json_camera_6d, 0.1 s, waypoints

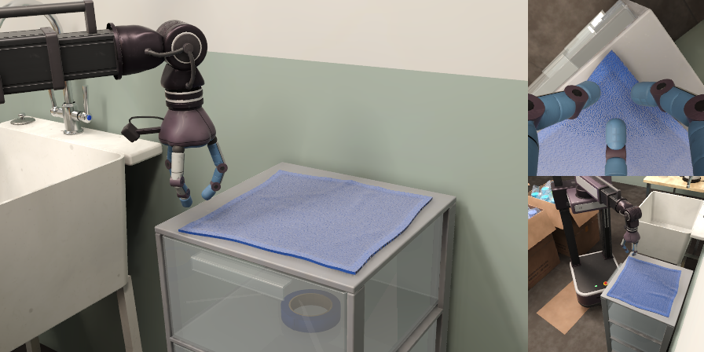R -119 29 1107, 4 94 35, 29 -34 89, 29, tips 0 -23 147, 19 11 146, -20 11 146. Camera 1354, -4 -94 -35
{"arm": {"position": [-0.119, 0.029, 1.107], "rotation": [-0.955, -0.068, 0.288, 0.293, -0.345, 0.892], "gripper": 0.029, "thumb": [0.000, -0.023, 0.147], "index": [0.019, 0.011, 0.146], "middle": [-0.020, 0.011, 0.146]}}

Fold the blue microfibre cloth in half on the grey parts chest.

{"arm": {"position": [-0.119, 0.055, 1.118], "rotation": [-0.955, -0.069, 0.288, 0.293, -0.345, 0.892], "gripper": 0.029, "thumb": [0.000, -0.023, 0.147], "index": [0.019, 0.012, 0.146], "middle": [-0.020, 0.012, 0.146]}}
